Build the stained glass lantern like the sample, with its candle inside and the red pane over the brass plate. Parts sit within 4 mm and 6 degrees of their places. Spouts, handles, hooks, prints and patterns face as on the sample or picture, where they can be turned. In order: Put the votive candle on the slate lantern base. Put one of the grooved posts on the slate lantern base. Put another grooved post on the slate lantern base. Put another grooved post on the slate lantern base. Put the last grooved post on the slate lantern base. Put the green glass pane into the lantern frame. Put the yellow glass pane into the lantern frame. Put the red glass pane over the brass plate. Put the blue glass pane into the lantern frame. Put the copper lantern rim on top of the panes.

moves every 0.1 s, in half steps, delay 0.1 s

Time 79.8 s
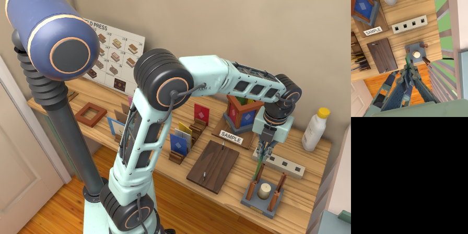C547 R564694384501600501586499448002e490587352

hold
hold
R500516500
R500534500
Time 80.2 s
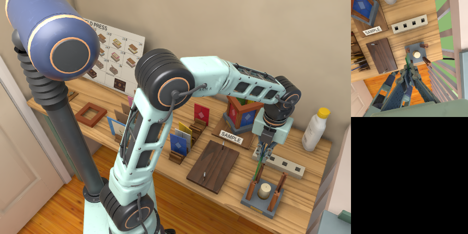C547 R563696384501600501586499448002e490587352

R500546500
R500550500
R500554500
R500554500500500500500
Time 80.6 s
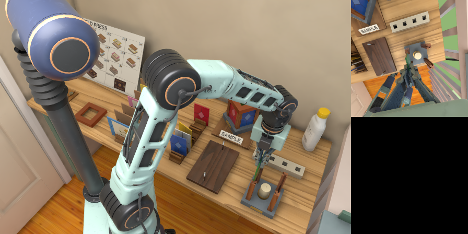C547 R564703383501600501586500448002e494589354

R498554501
R500552500
R500546500
R500538500
